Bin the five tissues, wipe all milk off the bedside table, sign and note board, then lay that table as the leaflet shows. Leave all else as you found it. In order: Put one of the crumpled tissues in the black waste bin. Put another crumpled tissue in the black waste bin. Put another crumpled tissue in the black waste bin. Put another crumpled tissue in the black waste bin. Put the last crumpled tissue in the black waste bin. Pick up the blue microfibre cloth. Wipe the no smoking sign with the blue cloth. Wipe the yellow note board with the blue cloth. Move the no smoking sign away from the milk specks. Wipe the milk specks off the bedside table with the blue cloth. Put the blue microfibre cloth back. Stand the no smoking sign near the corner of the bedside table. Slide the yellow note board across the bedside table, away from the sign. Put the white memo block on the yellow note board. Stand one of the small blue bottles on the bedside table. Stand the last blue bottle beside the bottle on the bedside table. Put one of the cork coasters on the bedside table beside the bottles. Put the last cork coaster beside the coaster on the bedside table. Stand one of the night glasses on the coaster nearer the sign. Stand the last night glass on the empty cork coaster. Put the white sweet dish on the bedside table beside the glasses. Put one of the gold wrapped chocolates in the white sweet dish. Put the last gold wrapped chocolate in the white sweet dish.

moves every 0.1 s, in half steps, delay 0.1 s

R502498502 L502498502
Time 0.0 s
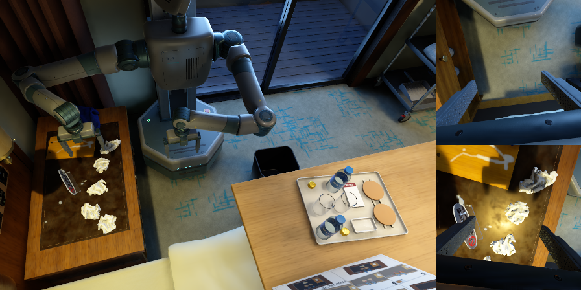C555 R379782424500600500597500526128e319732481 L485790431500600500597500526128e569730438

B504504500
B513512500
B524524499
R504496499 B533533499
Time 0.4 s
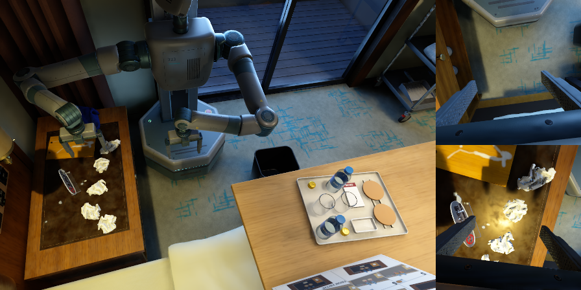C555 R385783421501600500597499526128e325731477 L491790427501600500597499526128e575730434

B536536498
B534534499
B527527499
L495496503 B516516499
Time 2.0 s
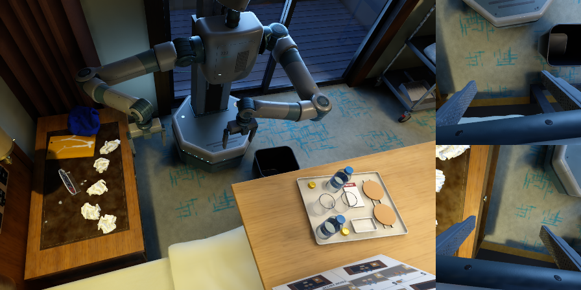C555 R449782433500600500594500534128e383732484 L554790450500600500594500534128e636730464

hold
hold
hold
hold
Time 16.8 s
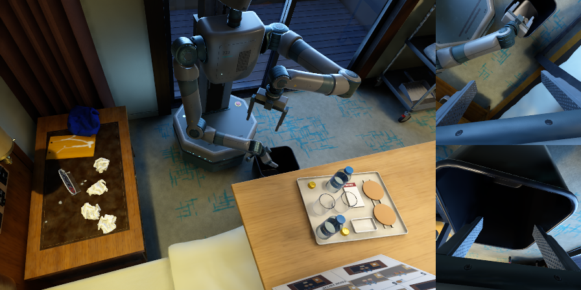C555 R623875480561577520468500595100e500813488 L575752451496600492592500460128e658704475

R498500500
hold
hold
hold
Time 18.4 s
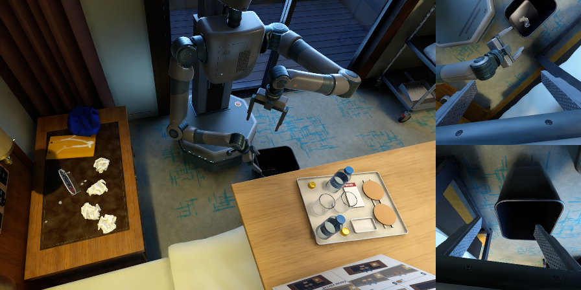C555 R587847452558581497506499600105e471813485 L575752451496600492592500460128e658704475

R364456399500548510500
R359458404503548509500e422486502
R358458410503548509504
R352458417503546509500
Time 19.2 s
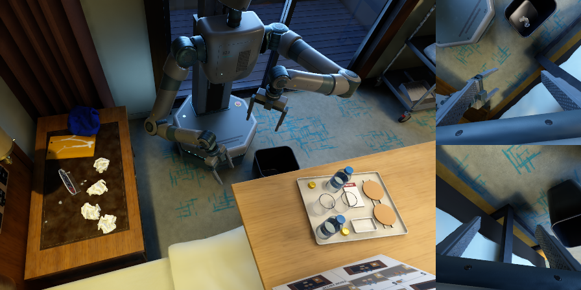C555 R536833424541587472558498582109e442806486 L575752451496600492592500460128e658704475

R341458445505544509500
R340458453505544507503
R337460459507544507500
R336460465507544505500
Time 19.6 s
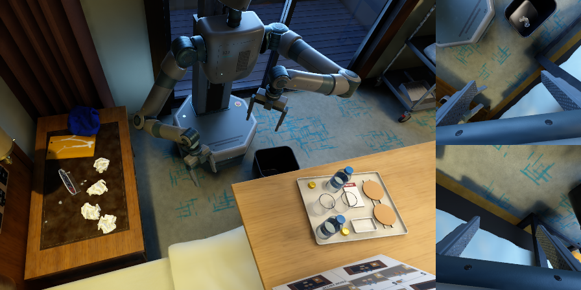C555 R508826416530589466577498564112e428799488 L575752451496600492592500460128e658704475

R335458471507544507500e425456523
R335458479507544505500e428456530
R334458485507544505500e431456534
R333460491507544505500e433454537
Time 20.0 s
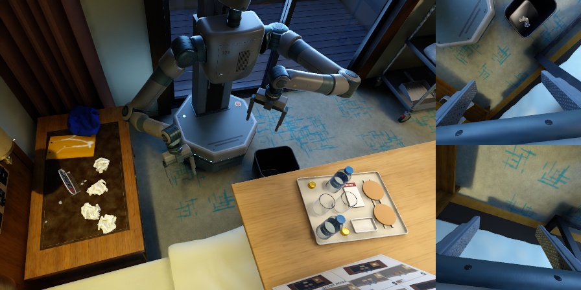C555 R480819412519591464591498542112e415791494 L575752451496600492592500460128e658704475

R332460497507544505500e438456540
R333460503507544505500e446458543
R332458509509544504500e446456543
R333458515509544504500e435438547
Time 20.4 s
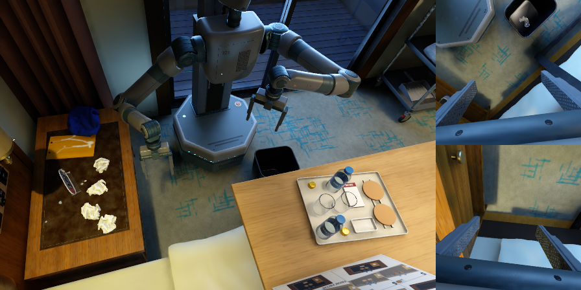C555 R451812413508593465599498517112e404783502 L575752451496600492592500460128e658704475

R334458521509544504500e439440548
R334458530508544503500e438430554
R338458534508544501500e450440554
R336458540508546501500e450432554
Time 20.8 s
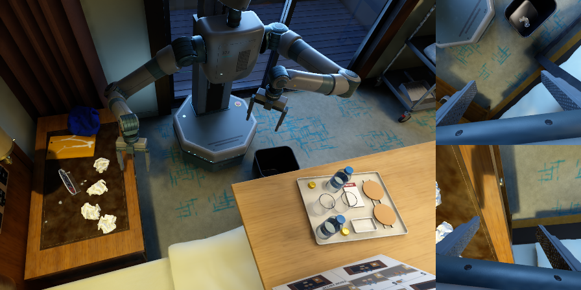C555 R422805418499595469600498491112e394773512 L575752451496600492592500460128e658704475

R340460543510546500500e459442550
R346462542510542502500e461440546
R359464540508538501500e467442537
R386470535506532501500e477456528
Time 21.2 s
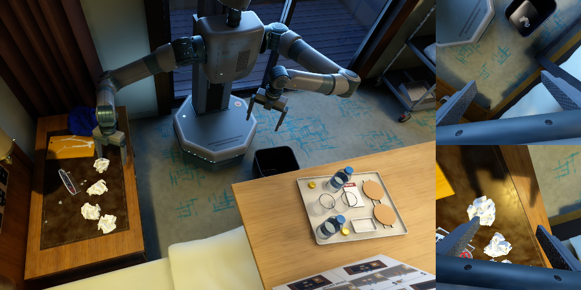C555 R396799426493597475594498466112e388763521 L575752451496600492592500460128e658704475

R416478526506524501500
R451486516504514501500
hold
hold
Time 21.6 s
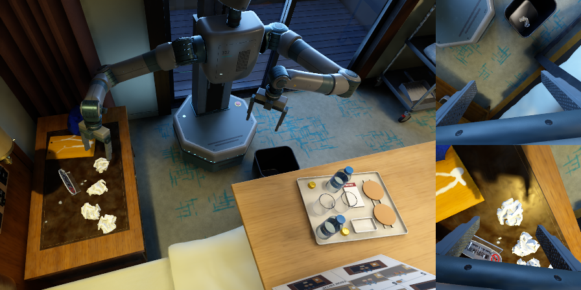C555 R385796429491597479590499456112e386759523 L575752451497600492592500460128e658704475

hold
hold
hold
hold
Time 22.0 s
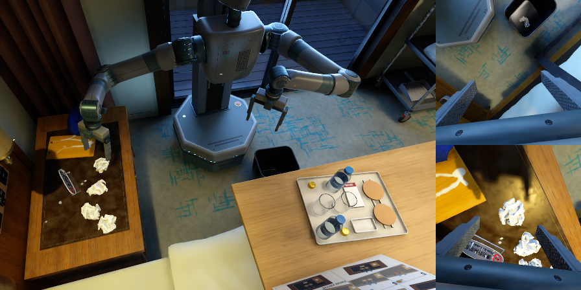C555 R385796429490597479590500456112e386759523 L575752451497600492592500460128e658704475

hold
R502498502
hold
hold
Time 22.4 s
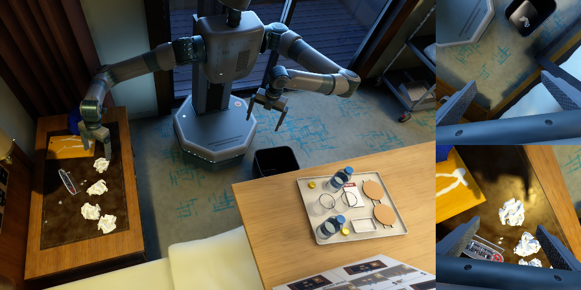C555 R385796429490597479590500456112e386759523 L575752451497600492592500460128e658704475

R505516497500500502493
R506536491498500502482
R506560487
R505570485
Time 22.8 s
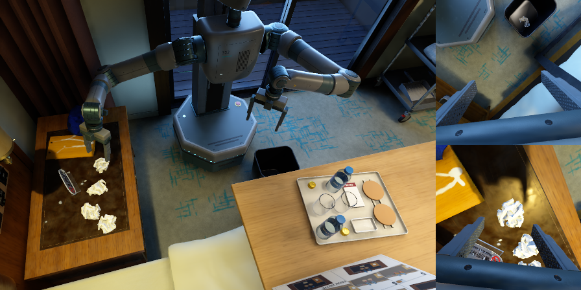C555 R386800428489597478590500456094e387760523 L575752451497600492592500460128e658704475

R504570487
R504562491
R501552494
R499542496500500500497
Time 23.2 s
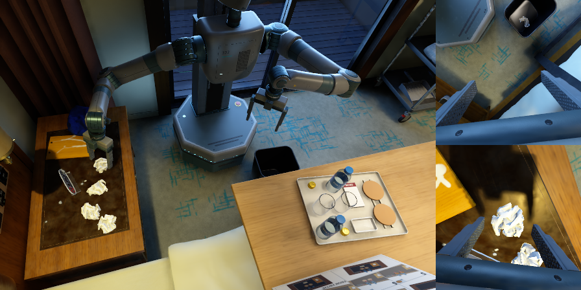C555 R386813426489597478590500456094e389765523 L575752451497600492592500460128e658704475

R500526498500500500497
hold
hold
R500496500498500500460
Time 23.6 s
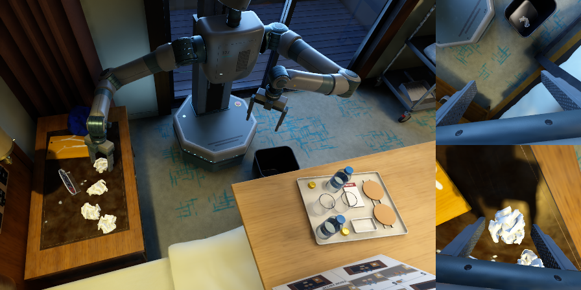C555 R386817425489597478590500456091e390766523 L575752451497600492592500460128e658704475

R500496500500500500460
R500498502500500500460
R500498502500500502490
R500498502500500502490
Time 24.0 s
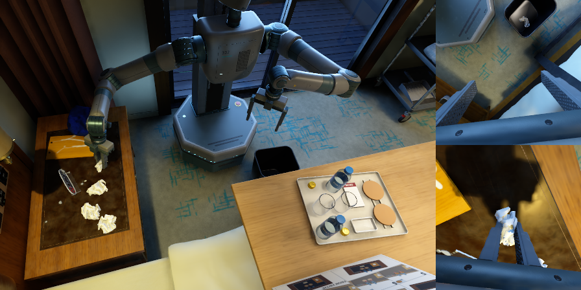C555 R386817425489597478590500456026e390766523 L575752451497600492592500460128e658704475

R502496502500500500490
R502496502500500500473
hold
hold
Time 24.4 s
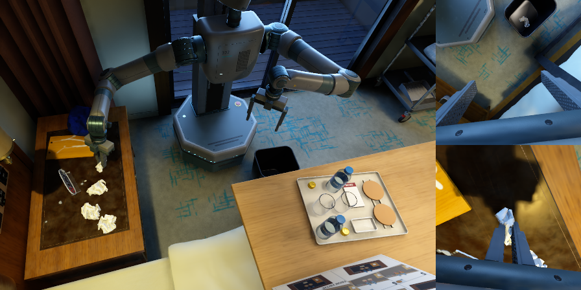C555 R386817425489597478590500456003e390766523 L575752451497600492592500460128e658704475

hold
hold
hold
R502470502
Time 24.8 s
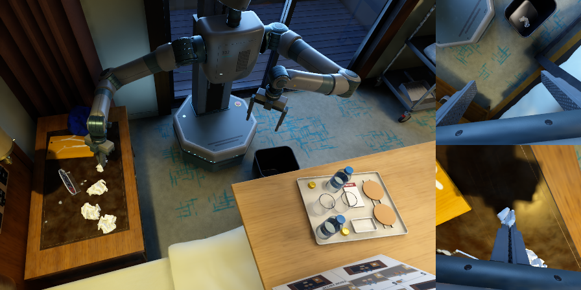C555 R386817425489597478590500456003e390766523 L575752451497600492592500460128e658704475

R506444501500498500500
R525420498498492500500
R550418491498484500500
R593450480496472501500e489478472
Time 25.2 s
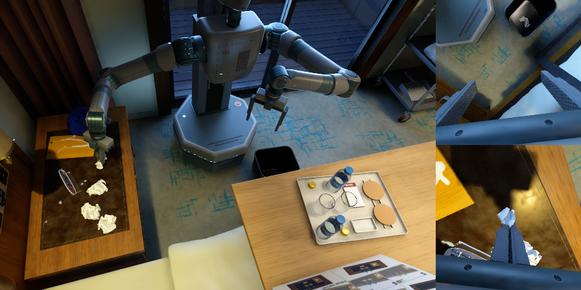C555 R390806425490597477591500460003e388763522 L575752451497600492592500460128e658704475

R629488470494460501500
R655520464492452501500
R663532462490448498500
R665536462490448498500
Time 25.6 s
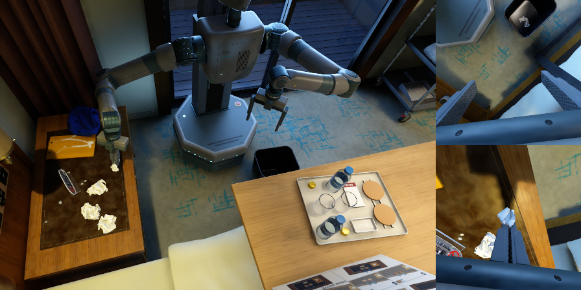C555 R413806418495596472599501484002e387761515 L575752451497600492592500460128e658704475

R666536467491448496500
R670534471491448496500
R671534477491448496500
R671536486491448496500
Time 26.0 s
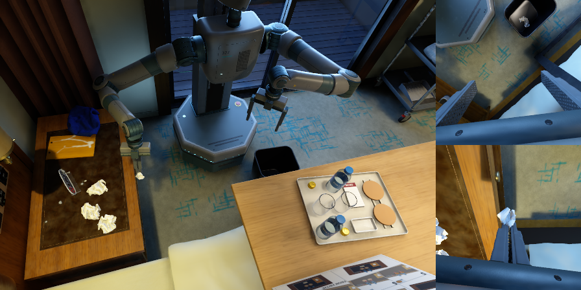C555 R441813412504594467599500514002e389760502 L575752451497600492592500460128e658704475

R670536492491448494500
R671536498491448494500
R672534504493448495500e566570437
R675534511493448495500e579584443
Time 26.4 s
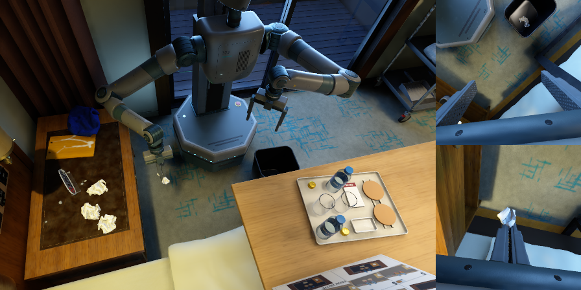C555 R470820410516592465591500542002e396767489 L575752451497600492592500460128e658704475

R674534517493448493500e588588451
R673534522493448493500
R672534528493448493500
R671534534493448493500
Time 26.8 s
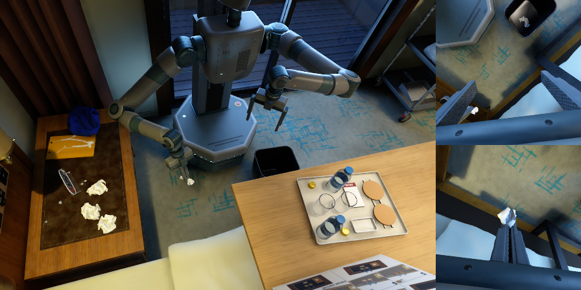C555 R499826412529590469573499568002e411781480 L575752451497600492592500460128e658704475

R667534542493448493500
R664534549494450491500
R663532555495450491500
R660532561495450491500
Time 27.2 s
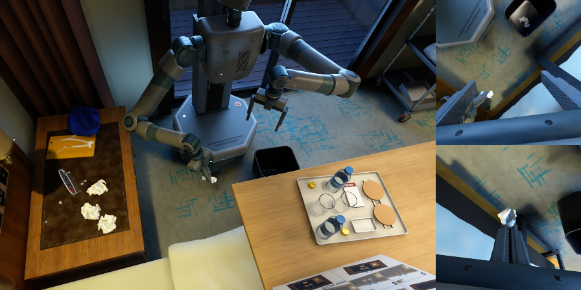C555 R528832419542588477550500587002e427792474 L575752451497600492592500460128e658704475

R657534566497448491500e603548478
R654534572497448491500e605544482
R653534578498448489500
R648534583498448489500
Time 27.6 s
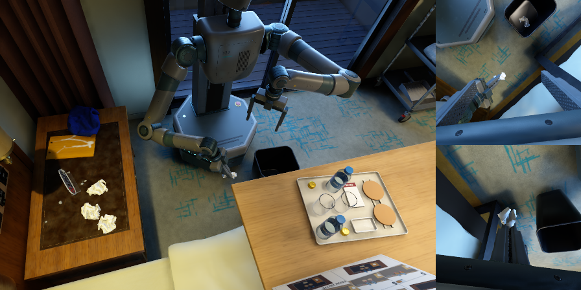C555 R555839430551585490521499598002e445799470 L575752451497600492592500460128e658704475

R645536589500448490500
R640536594499446492500
R637536599501446492500
R630536604501446492500
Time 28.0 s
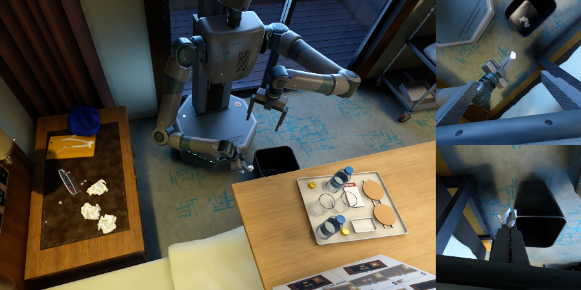C555 R580845445556583507489499599002e463803467 L575752451497600492592500460128e658704475

R627536610502446490500e614514500
R622538613504446491500e619510505
R620538615504446491500
R612548611503450492500
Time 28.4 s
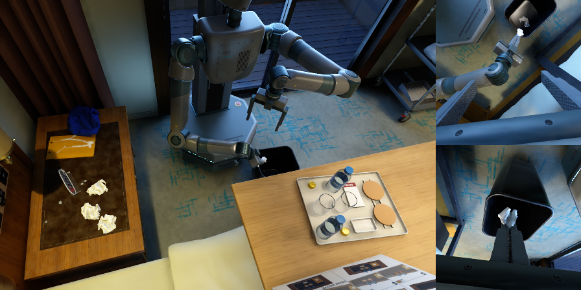C555 R602852463555579526458499591002e483805466 L575752451497600492592500460128e658704475

R602560601501456492500
R585576584501466494500
R566584564501478496500
R543580542
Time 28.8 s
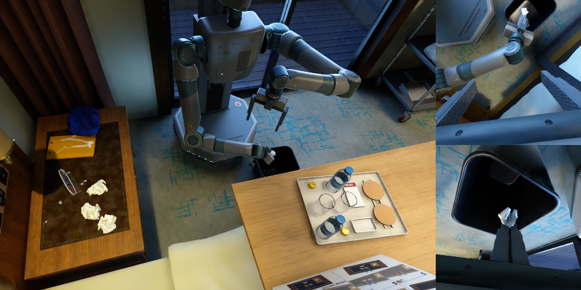C555 R619864478550577540438500579002e502805470 L575752451496600492592500460128e658704475

R526566527500496498540
R512542512498500500540
R505518505498500500540
R502504500498500500540
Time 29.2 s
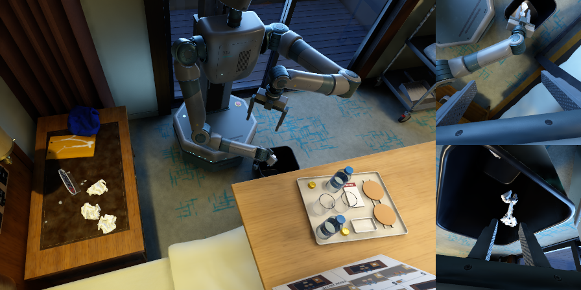C555 R623874482550577540437500578053e508806474 L575752451496600492592500460128e658704475

R500498500500500500540
R498498500500500500519
hold
hold
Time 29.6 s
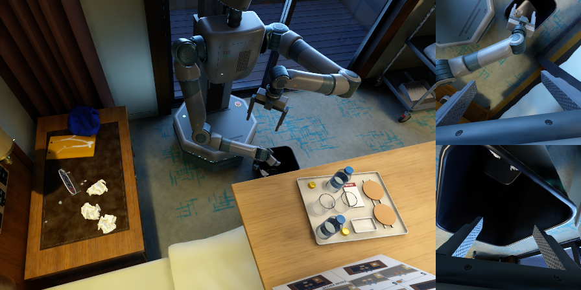C555 R623874482550577540437500578100e508806474 L575752451496600492592500460128e658704475

hold
R500498500
hold
hold
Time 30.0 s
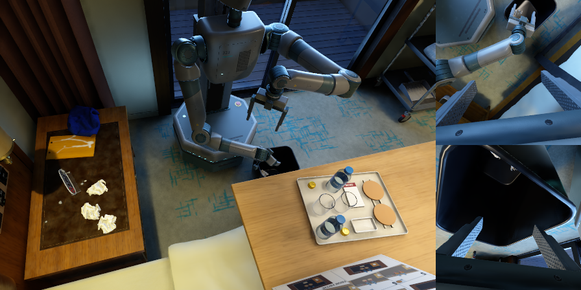C555 R622874482550577540437500578100e508806474 L575752451496600492592500460128e658704475

R493474495
R484448487
R466418474500504500500
R446406462500508500500
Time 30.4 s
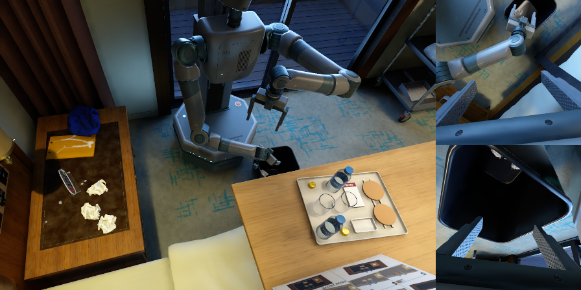C555 R620867480550577540437500578100e504805471 L575752451496600492592500460128e658704475

R420406447500516502500
R398418435500524502503
R379434424499532504500
R368448420499536504500e359496491
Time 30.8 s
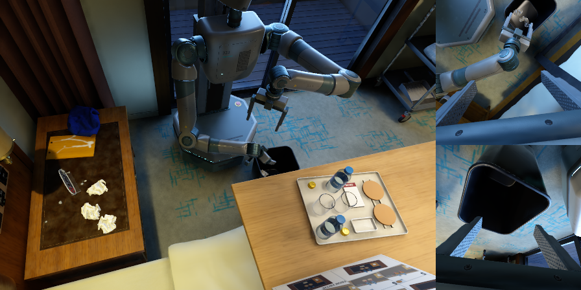C555 R604852470554578533448500585103e485805466 L575752451496600492592500460128e658704475

R364454417499538504500e358492499
R362458417499538504500e361486504
R362458417499538504500
R362458417499536504504
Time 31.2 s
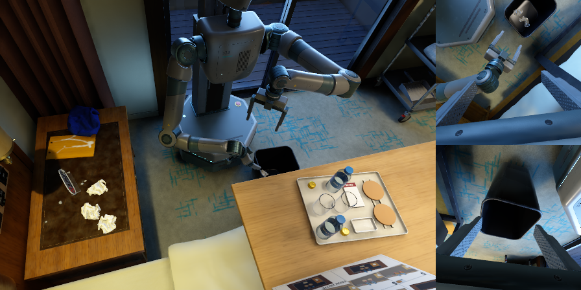C555 R580845456558579519469500595103e461803466 L575752451496600492592500460128e658704475

R362460417499536504500
R365458415499538504500
R364458417499538506500
R362458417499538506500
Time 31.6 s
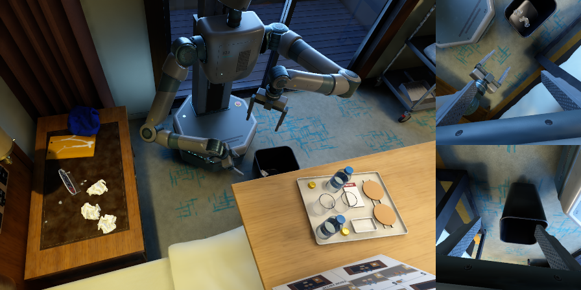C555 R556838442559581506491500600107e439795468 L575752451496600492592500460128e658704475

R362458417499538506500e389440517
R362458417499538504504e393436520
R362458419501538504500e399432519
R362458417501538504500
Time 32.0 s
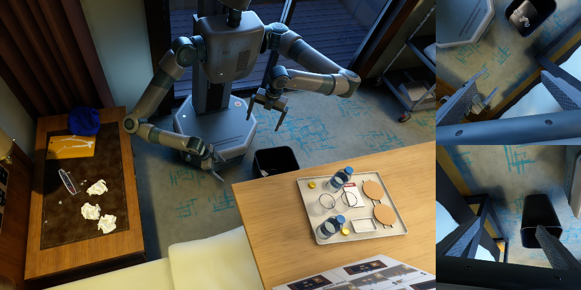C555 R532831428556582493514499599111e419784472 L575752451496600492592500460128e658704475

R362458417501538504500
R360458418501538506500
R360456418501538506500
R360456418501538506500
